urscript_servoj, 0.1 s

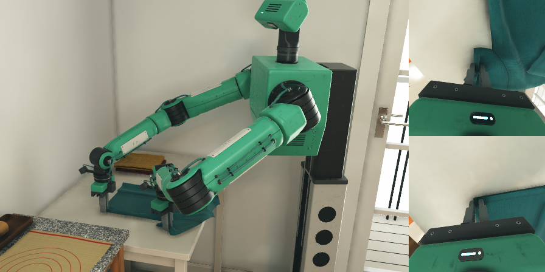R joints 66 7 -90 49 -107 72 -121, 707 -46 795, 1 1 -100, -27 -96 -1, 10. L joints 62 31 -99 104 63 -72 39, 457 83 794, -5 -5 -100, -64 -77 7, 11. Torso joints 720. Base. Camera 406 1394 1586, -5 -95 -32, -100 5 3
servoj([1.1573, 0.1223, -1.5626, 0.8476, -1.8588, 1.2592, -2.1059]) # right
rq_move(232) # right
servoj([1.0830, 0.5358, -1.7288, 1.8148, 1.0996, -1.2628, 0.6761]) # left
rq_move(230) # left
set_torso([0.720])
set_base([0.000, 0.000, 0.0000])

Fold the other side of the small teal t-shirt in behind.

servoj([1.1557, 0.1270, -1.5654, 0.8522, -1.8612, 1.2583, -2.1043]) # right
rq_move(239) # right
servoj([1.0797, 0.5361, -1.7307, 1.8121, 1.0965, -1.2598, 0.6751]) # left
rq_move(239) # left
set_base([0.000, 0.000, 0.0003])
